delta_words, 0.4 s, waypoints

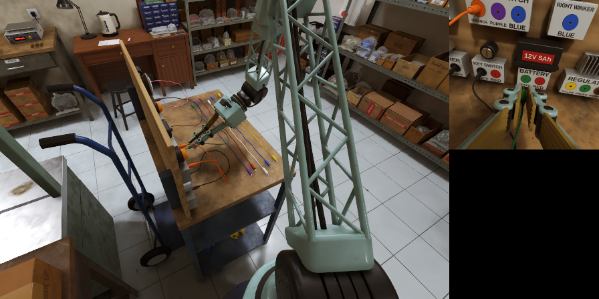R -129 641 654, -76 49 -43, -49 0 87, 10. Camera 1585, 0 73 69, 100 0 0

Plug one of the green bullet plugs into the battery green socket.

R left 27 down 18 near 16 cw 2 tipright 1 close 10
